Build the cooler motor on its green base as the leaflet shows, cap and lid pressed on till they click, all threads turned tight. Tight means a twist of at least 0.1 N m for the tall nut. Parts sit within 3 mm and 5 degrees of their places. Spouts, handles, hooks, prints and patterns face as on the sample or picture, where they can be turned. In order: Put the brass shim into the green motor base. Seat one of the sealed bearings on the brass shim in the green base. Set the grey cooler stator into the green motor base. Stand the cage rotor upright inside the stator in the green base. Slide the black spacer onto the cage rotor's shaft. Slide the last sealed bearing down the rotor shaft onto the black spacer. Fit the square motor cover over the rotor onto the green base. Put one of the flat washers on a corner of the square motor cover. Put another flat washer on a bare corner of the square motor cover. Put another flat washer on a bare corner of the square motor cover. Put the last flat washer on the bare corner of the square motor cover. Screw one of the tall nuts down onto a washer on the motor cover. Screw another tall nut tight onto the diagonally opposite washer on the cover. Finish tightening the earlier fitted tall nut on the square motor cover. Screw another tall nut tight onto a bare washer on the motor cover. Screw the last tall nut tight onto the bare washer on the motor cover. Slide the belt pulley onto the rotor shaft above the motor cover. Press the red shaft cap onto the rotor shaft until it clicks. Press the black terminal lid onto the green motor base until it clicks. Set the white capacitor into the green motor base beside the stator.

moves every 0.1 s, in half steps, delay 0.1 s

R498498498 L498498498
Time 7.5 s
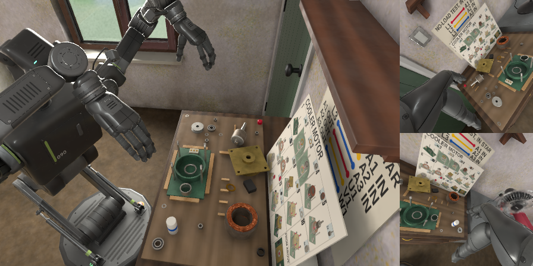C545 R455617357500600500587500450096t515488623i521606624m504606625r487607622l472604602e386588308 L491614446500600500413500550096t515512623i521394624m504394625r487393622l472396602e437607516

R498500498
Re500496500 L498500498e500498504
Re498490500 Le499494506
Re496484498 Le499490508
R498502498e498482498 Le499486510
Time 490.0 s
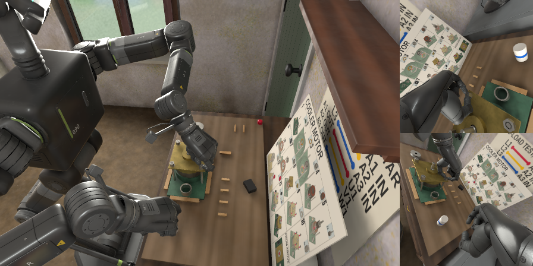C545 R473648318500600500589500546009t517530606i518565608m506543574r490540566l479539559e388606262 L498663373509599509430500572002t518466607i518443609m506455562r490457556l478459551e479601464

L496502501500586500500
L496500501500582500500
L496500501499580502500
L496500501499578502500
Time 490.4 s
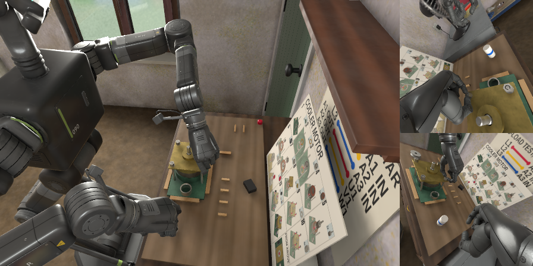C545 R473649318500600500589500546009t517530606i518565608m506543574r490540566l479539559e388605262 L498663372513599503481500598002t518466607i518443609m506455562r490457556l478459551e478603471

L496500501499580502500e506568487
L496502501500586500500
L496502501499590502500
L493502502500590500500
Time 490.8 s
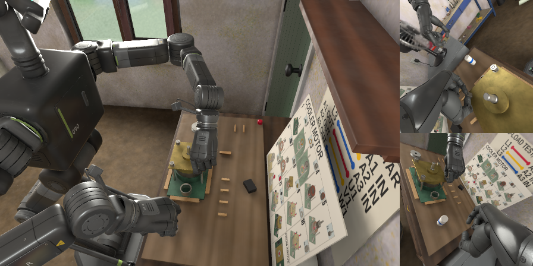C545 R473648318500600500589500546009t517530606i518565608m506543574r490540566l479539559e388605262 L498663372512599495536500593002t518466607i518443609m506455562r490457556l478459551e479614470

L493502502500590500500
L493502502502590501500e506506414
L493500502502580501500
L494500505502568501500
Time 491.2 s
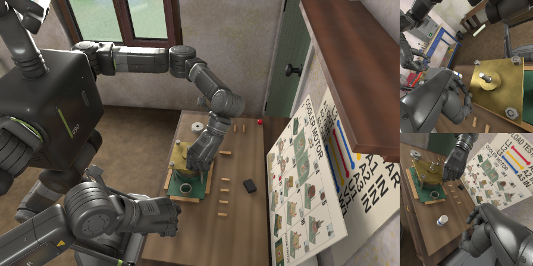C545 R473649318500600500589500546009t517530606i518565608m506543574r490540566l479539559e388605262 L497664371507599489583500556002t518466607i518443609m506455562r490457556l478459551e480619457

L494500505500542500500
L494500505502520501500
hold
hold
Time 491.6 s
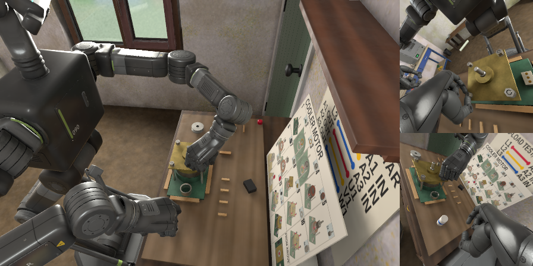C545 R473648318500600500589500546009t517530606i518565608m506543574r490540566l479539559e388606262 L497663371504599488594500534002t518466607i518443609m506455562r490457556l478459551e480618447

hold
Lt501483490i504517489
Lt500497499i501503499
Lt500501500i500499500
Lt500502500i500498500
Lt500502500i499497500
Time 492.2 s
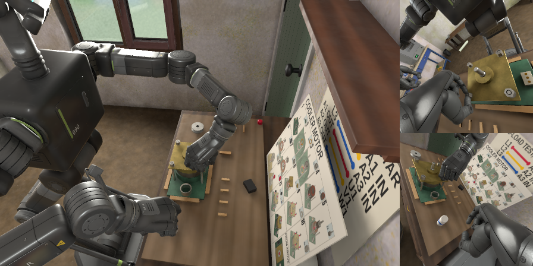C545 R473648318500600500589500546009t517530606i518565608m506543574r490540566l479539559e388606262 L497663371504599488594500533003t518467607i518443609m506455562r490457556l478459551e480618447

Lt500503500
Lt500506500i499494499m500501503r500502502l500501501
L499498502t500505499m500501506r500501504l500501503
L499498502t500501499i500497499m500500507r500502507l501503504
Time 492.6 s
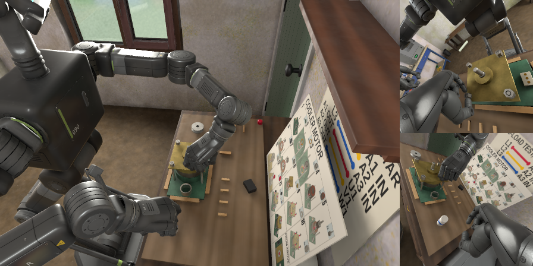C545 R473648318500600500589500546009t517530606i518565608m506543574r490540566l479539559e388606262 L496664371504599489594500533010t518472607i518438609m506456564r490458557l478459552e480618447

Lt500498499m500500506l501501505
Lt500497500m500500506r500500504
Lr500500502l500500503
L499498502500492500500r500500502
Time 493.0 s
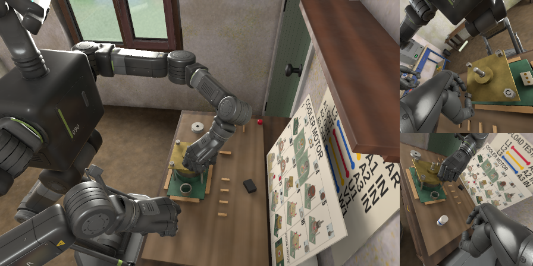C545 R473648318500600500589500546009t517530606i518565608m506543574r490540566l479539559e388606262 L496664371504599489594500533010t518471606i518436608m506456571r490459563l479461556e480618447

L499498502500474500500l500500502
L501498502498452499500m500500501r500500502e502500551
L501498504498434499500r500501501
L501498504500422500500r500501501
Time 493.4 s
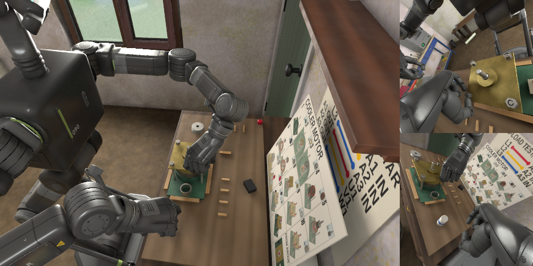C545 R473648318500600500589500546009t517530606i518565608m506543574r490540566l479539559e388606262 L497664371506599490585500553009t518470606i518436608m506456574r490459565l478461559e480619452

L499498504500416500500e495488574
L499496502500416500500
L499496504498416499500
L499498504498416499500e493458544
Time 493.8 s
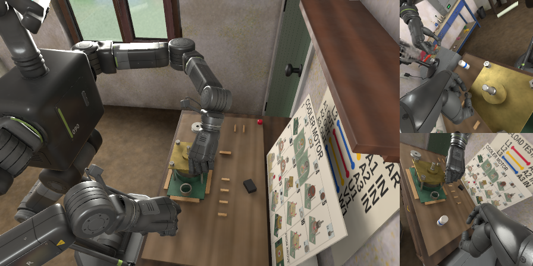C545 R473648318500600500589500546009t517530606i518565608m506543574r490540566l479539559e388605262 L497664372511599496542499591009t518470606i518436608m506456574r490460566l478461559e480616466

L499498504498420499500
L499496504500420500500
L499496504499420502500
L499496504498418499500
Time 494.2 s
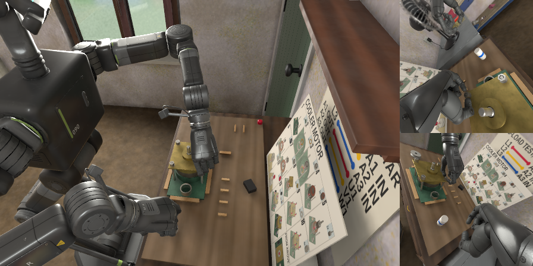C545 R473648318500600500589500546009t517530606i518565608m506543574r490540566l479539559e388606262 L498664372512599502488499599009t518470606i518436608m506456574r490460566l478461559e478607472

L499498504498418499500
L499498504498420499500
L501498502500428500500
L499498502500442500500
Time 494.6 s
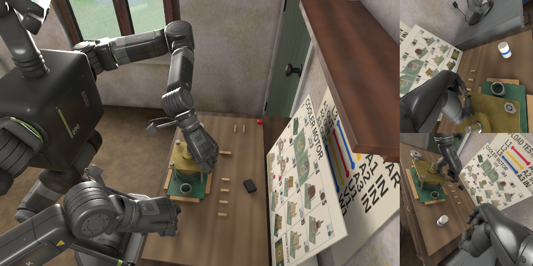C545 R473648318500600500589500546009t517530606i518565608m506543574r490540566l479539559e388606262 L497664373510599507439500579009t518470606i518436608m506456574r490460566l478461559e479603469

L499498502500466500500
hold
hold
Li500501500
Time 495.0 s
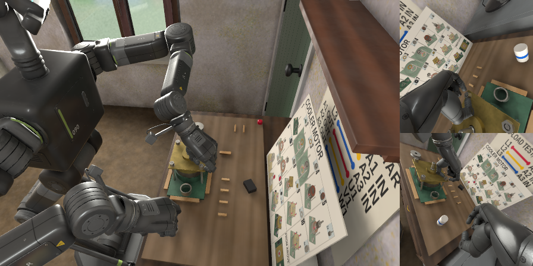C545 R473648318500600500589500546009t517530606i518565608m506543574r490540566l479539559e388606262 L498664373508599509424500565009t518470606i518436608m506456574r490460566l478461559e480603464

Lt500495500i501505500
hold
Li501505500
Lt500502500i500505500
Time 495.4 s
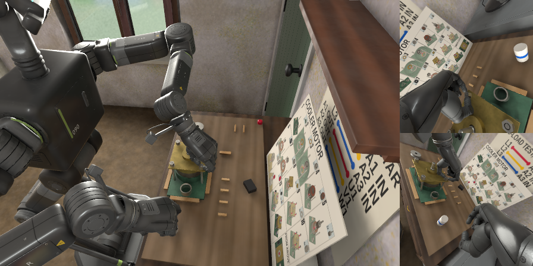C545 R473648318500600500589500546009t517530606i518565608m506543574r490540566l479539559e388606262 L497664373508599509424500565004t518467607i519440608m506456574r490460566l478461559e480603464

Li500501499
Lt501491495i502510494m500500498r500500498l501500499
Lt502480488i504518486m500500497r500500497l501500497
Lt502480488i503518487m500500497
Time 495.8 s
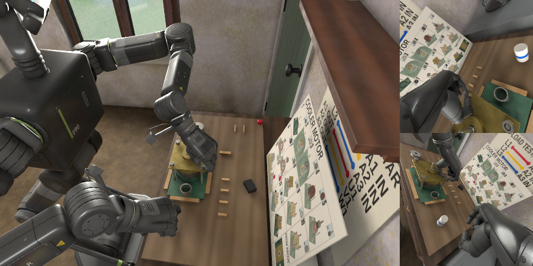C545 R473648318500600500589500546009t517530606i518565608m506543574r490540566l479539559e388606262 L498664373508599509424500565003t518467606i519442607m506456573r490460565l479461559e480603464

Lt502481489m500500497r500500497
Lt503479487i504520486m500500497r500500497l501500498
Lt503477484i504522483m500500497l501499498
Lt504476483i505523481m500500497r500500497l500499498
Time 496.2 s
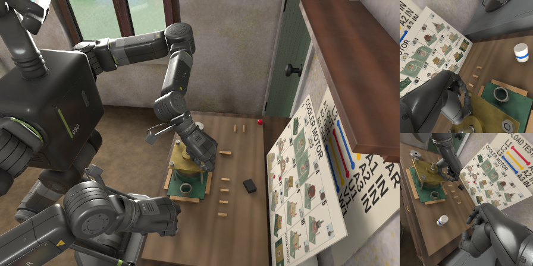C545 R473648318500600500589500546009t517530606i518565608m506543574r490540566l479539559e388606262 L497664373508599509424500565002t518466606i519442608m506456570r490460562l479461556e480603464

L499498502500512500500t504474482i506525481m500500497l500500498e498494506
L499498502500532500500m500500497r500499497l500500498
L499498502500546500500
L499500502500550500500i506526480m500500497r500499498l500499498
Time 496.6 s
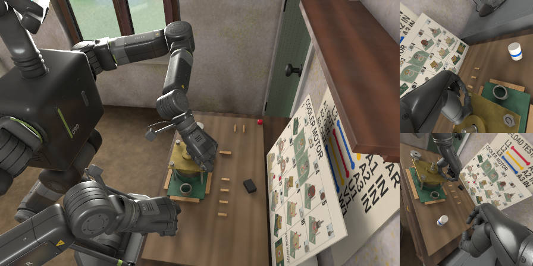C545 R473648318500600500589500546009t517530606i518565608m506543574r490540566l479539559e388605262 L497664373509599509430500571002t518466607i518442608m506456566r490460559l479460553e479602465

L500500500498540499500
Lt502474481i507526479m500499498r499499499
hold
hold
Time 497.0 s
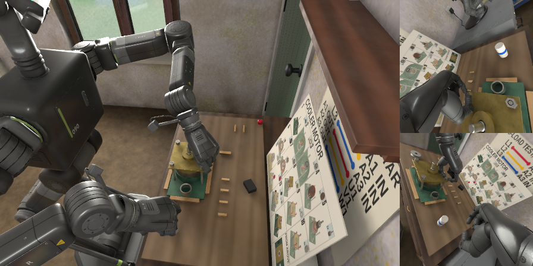C545 R473648318500600500589500546009t517530606i518565608m506543574r490540566l479539559e388605262 L498664373511599506450501587002t520466607i518442609m506456563r490459557l478459551e479603470

L498500499502520501500r500499499l500499499
L498500499502540501500e498496508
L496500499500552500500
L496500499498548499500
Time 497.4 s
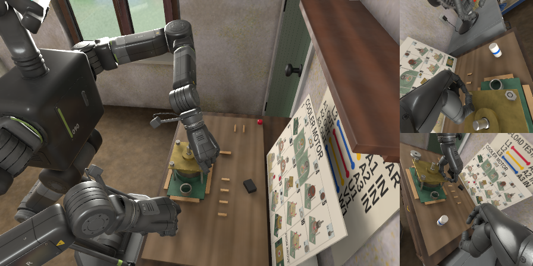C545 R473648318500600500589500546009t517530606i518565608m506543574r490540566l479539559e388605262 L498664373511599505461500592002t521466607i518442609m506455563r490458556l478458551e478603471

L494500498498532499500
L494500500500514500500t498475481i506527477r500499500
hold
hold
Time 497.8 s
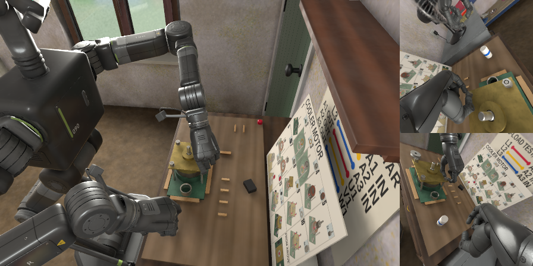C545 R473649318500600500589500546009t517530606i518565608m506543574r490540566l479539559e388605262 L498664373513599502483501599002t521465606i518441609m506455563r490457556l478458550e478604472

L492502500501528502500
L492500498501550502500
L492500498499544502500
Lt501477484
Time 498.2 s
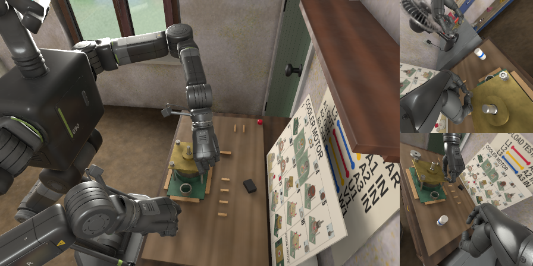C545 R473649318500600500589500546009t517530606i518565608m506543574r490540566l479539559e388605262 L499663372512599500503500600001t519464606i518441609m506455563r490457556l478458550e478607472

hold
hold
hold
L490502499502520501500
L490502499502540501500
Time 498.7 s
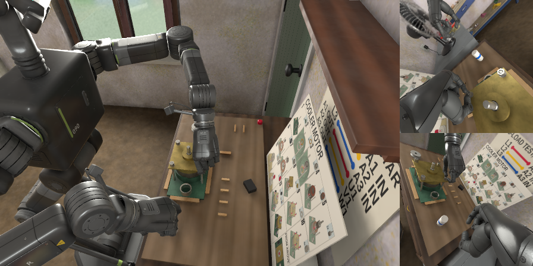C545 R473648318500600500589500546009t517530606i518565608m506543574r490540566l479539559e388605262 L499663372512599498507501600001t519464606i518441609m506455563r490457556l478458550e478608472

L488502499502552501500
L488502499500550500500
L487502500500534500500
Li507527476
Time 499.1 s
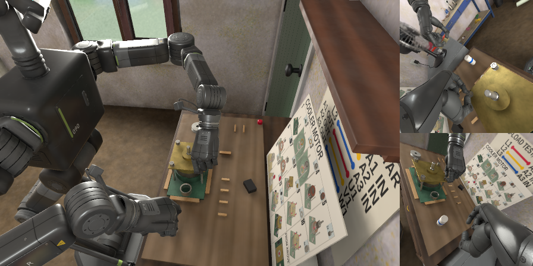C545 R473649318500600500589500546009t517530606i518565608m506543574r490540566l479539559e388605262 L499663372512599495535500594001t519464606i518442609m506455563r490457556l478458550e479614469

hold
hold
Lt500488493i504516489
Lt501500500i500501500
Lt501501500i500499500
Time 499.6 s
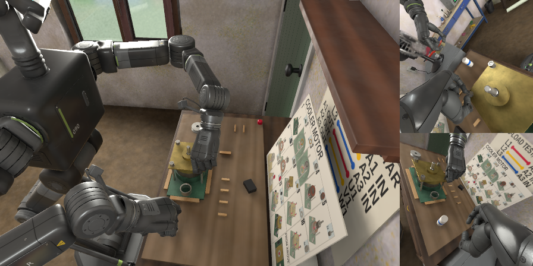C545 R473648318500600500589500546009t517530606i518565608m506543574r490540566l479539559e388605262 L499663371512599494541501591001t518464606i518442609m506455563r490457556l478458550e479615468

Lt501502500i500498500
Lt501502500i499497500
Lt501503500i499497500
Lt500505500i499494499m500501504r500502503l500501503
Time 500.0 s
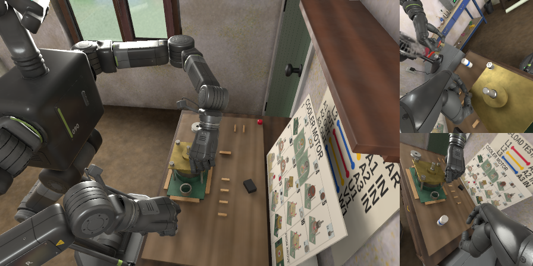C545 R473648318500600500589500546009t517530606i518565608m506543574r490540566l479539559e388605262 L497664372511599494541501591005t518467606i518439609m506455563r490457556l478458550e479615468

Lt500505500i500496499m500502507r500503504
Lt499503500i500498499m500501509r500502506l501502506
Lt499500501l500501503
Lm500499504
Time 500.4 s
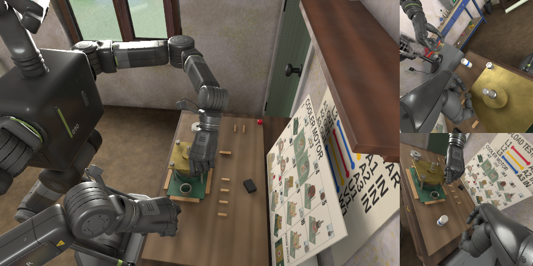C545 R473648318500600500589500546009t517530606i518565608m506543574r490540566l479539559e388605262 L497664372511599495541500591011t518472606i518435608m506457571r490460561l478460555e479615468

Lt500498500m500500502r500500502l501501503
L499498502500488500500i500501500m500500502r500500502e501486504
L499498502500466500500r500500502
L501498504500444500500r500500502l500500502
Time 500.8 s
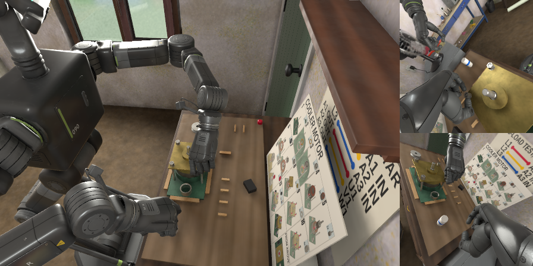C545 R473649318500600500589500546009t517530606i518565608m506543574r490540566l479539559e388605262 L497664372511599495537500593009t518470606i518436608m506457574r490460564l479461558e479614468

L500496506500430500500r500500502
L498496506500424500500
L497496503500424500500e497468503
L498498501500422500500e502506494
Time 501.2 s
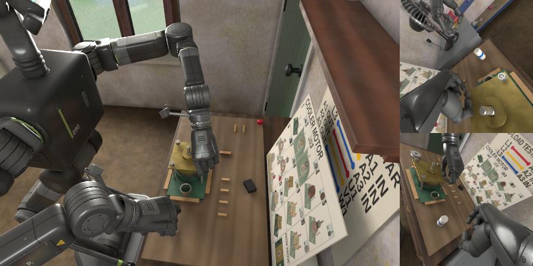C545 R473648318500600500589500546009t517530606i518565608m506543574r490540566l479539559e388606262 L498664373512599502491499600009t518470606i518436608m506457574r490460566l479461560e478606472

L499498502498426499500
L501498502498434499500
L501496502498454499500
hold
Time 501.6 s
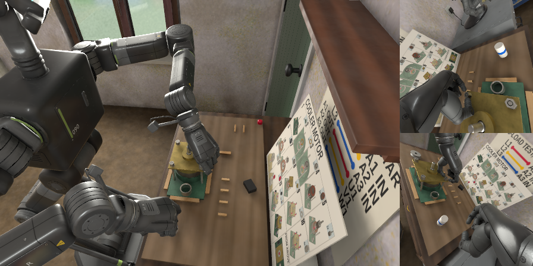C545 R473648318500600500589500546009t517530606i518565608m506543574r490540566l479539559e388606262 L498664373510599506446500584009t518470606i518436608m506457574r490460566l479461560e479606470

hold
hold
L499500504502462501500
L499498504500428500500
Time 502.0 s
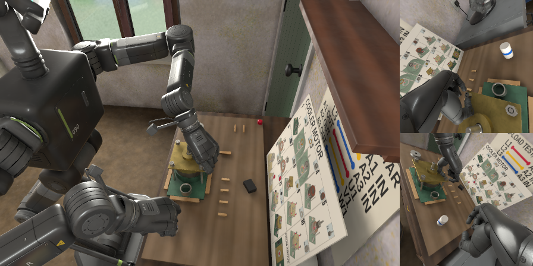C545 R473648318500600500589500546009t517530606i518565608m506543574r490540566l479539559e388606262 L498664373510599507441500580009t518470606i518436608m506457574r490460566l479461560e479606469

L498496501501438498500
hold
hold
hold
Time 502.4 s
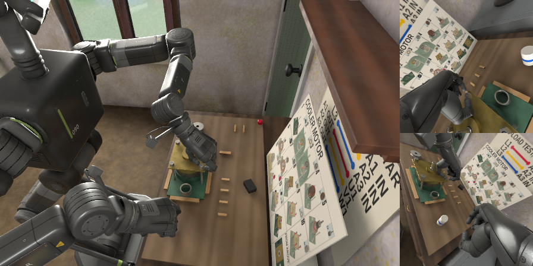C545 R473649317500600500589500546009t517530606i518565608m506543574r490540566l479539559e388606262 L498664373507599510417500556009t518470606i518436608m506457574r490460566l479461560e480606462

hold
hold
Lt500498501i501503500
Lt500495500i501505500
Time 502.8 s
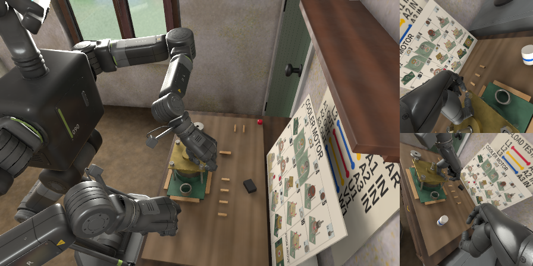C545 R473648318500600500589500546009t517530606i518565608m506543574r490540566l479539559e388606262 L498664373507599510418500557009t518470606i518436608m506457574r490460566l479461560e480606462

Li501505500
Lt500501500i500505500
Li500505500
Li500503500
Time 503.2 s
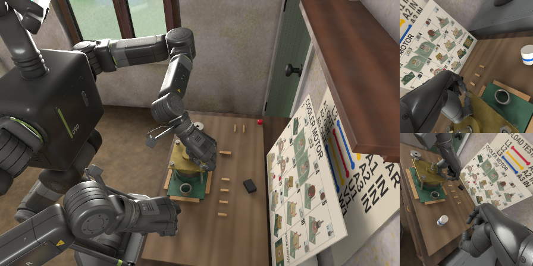C545 R473648318500600500589500546009t517530606i518565608m506543574r490540566l479539559e388606262 L498664373507599510418500557004t518468607i518442608m506457574r490460566l479461560e480606462

Lt501490495i502509494m500500499r500500499l500500499
Lt502480489i504517487m500500497r500500497l501500497
Lt503473483i505522481
Lt503475483m500500497r500500497
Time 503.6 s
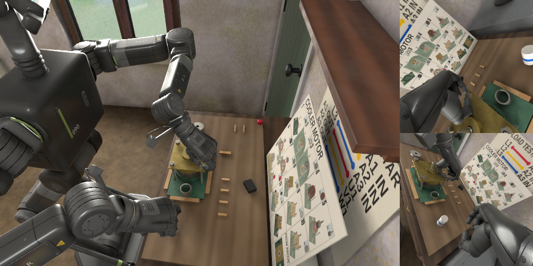C545 R473648318500600500589500546009t517530606i518565608m506543574r490540566l479539559e388606262 L498664373507599510418500557002t518467606i519443608m506457572r490460564l479461558e480606462

Lt504473482i506525480m500500497r500500497l501500497
Lm500500497
L499500502500506500500i506525479m500500497r500500497
L500502500499538502500m500500497r500500497l500500498
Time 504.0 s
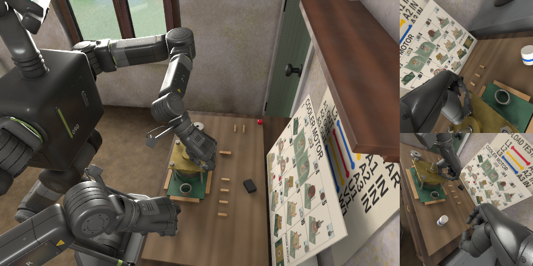C545 R473648318500600500589500546009t517530606i518565608m506543574r490540566l479539559e388606262 L498663373507599510418500557001t518466607i518443609m507457569r490460561l480461555e480606462

L500502500499568502500
L500500500498558499500t503474481m500500497r500499497l500499498
hold
hold
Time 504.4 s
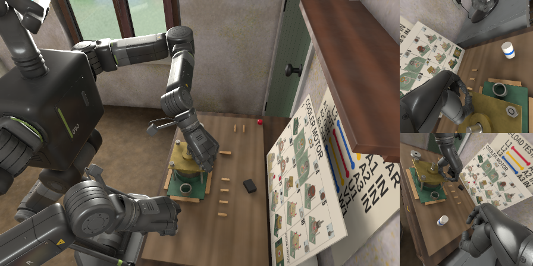C545 R473648318500600500589500546009t517530606i518565608m506543574r490540566l479539559e388606262 L498663373510599507441500581001t521466607i518443609m507457565r491460558l479460553e479607468

Lm500499498r499499499l500499499
hold
L498502499500512500500
L498502499500528500500t500474481i507526477m500499499r500499499l500499499
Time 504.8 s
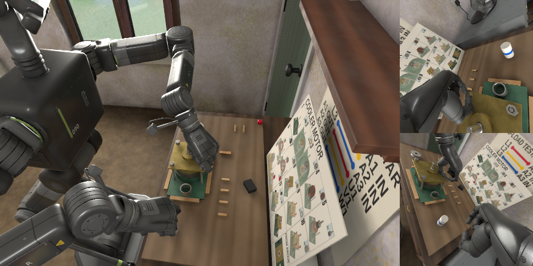C545 R473648318500600500589500546009t517530606i518565608m506543574r490540566l479539559e388606262 L498663373510599507441500581002t521466607i518443609m507456563r490459557l479459552e479607469

L498502499500532500500
hold
hold
hold
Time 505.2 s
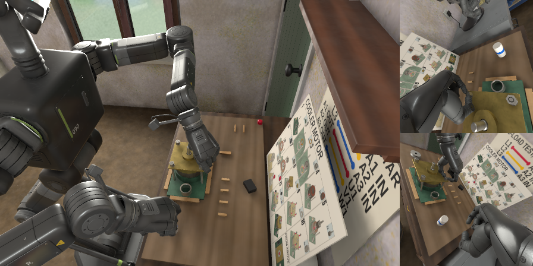C545 R473648318500600500589500546009t517530606i518565608m506543574r490540566l479539559e388606262 L498663373511599506454500589002t521466607i518442609m507455562r490458556l478458551e479608471

Lt499480487i505521484r500499500
Lt499493496i502508495
Lt500501500i500499500r500501500
Lr500501500
Lt500502500i500498500
Lt500503500i500497500
